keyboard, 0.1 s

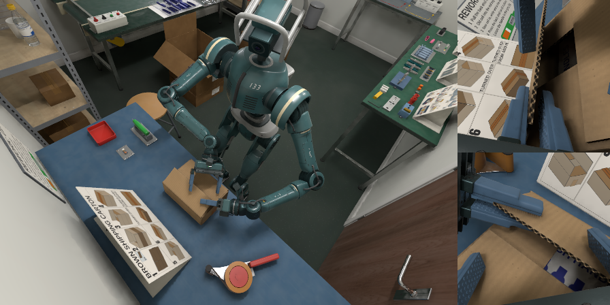R -5 885 404, -10 61 -78, -97 -25 -7, 110. L -3 890 352, -95 23 21, 29 90 34, 12. Base. Camera 1019, 9 82 56, 99 -11 0

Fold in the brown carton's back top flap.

L> z6
